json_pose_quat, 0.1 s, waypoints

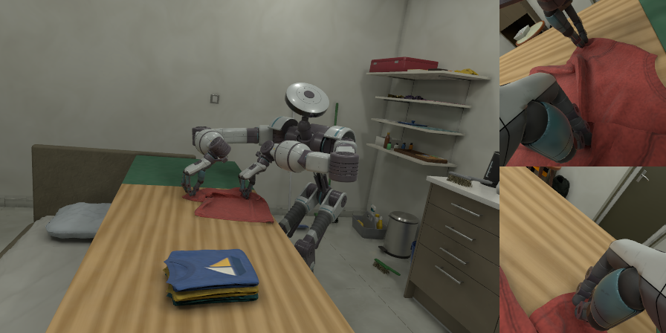R 791 -174 33, 4 -2 -100, 90 -43 4, 0, tips 20 51 152, 30 65 154, 6 63 154. L 551 -39 24, -4 1 -100, -98 20 4, 0, tips 17 -61 148, 30 -56 152, 5 -65 155. Base. Camera 1806 1047 551, -74 -64 -22, -67 73 11
{"right": {"position": [0.791, -0.174, 0.033], "rotation": [0.017, 0.846, 0.532, 0.012], "gripper": 0.000, "thumb": [0.020, 0.051, 0.152], "index": [0.030, 0.065, 0.154], "middle": [0.006, 0.063, 0.154]}, "left": {"position": [0.551, -0.039, 0.024], "rotation": [0.011, 0.633, -0.774, -0.017], "gripper": 0.000, "thumb": [0.017, -0.061, 0.148], "index": [0.030, -0.056, 0.152], "middle": [0.005, -0.065, 0.155]}, "base": [0.000, 0.000, 0.000]}

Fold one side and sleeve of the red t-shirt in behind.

{"right": {"position": [0.794, -0.175, 0.032], "rotation": [0.023, 0.846, 0.532, 0.017], "gripper": 0.006, "thumb": [0.021, 0.042, 0.152], "index": [0.031, 0.074, 0.155], "middle": [0.005, 0.073, 0.154]}, "left": {"position": [0.551, -0.039, 0.023], "rotation": [0.013, 0.633, -0.774, -0.017], "thumb": [0.025, -0.081, 0.139], "index": [0.029, -0.040, 0.144], "middle": [0.007, -0.051, 0.148]}}
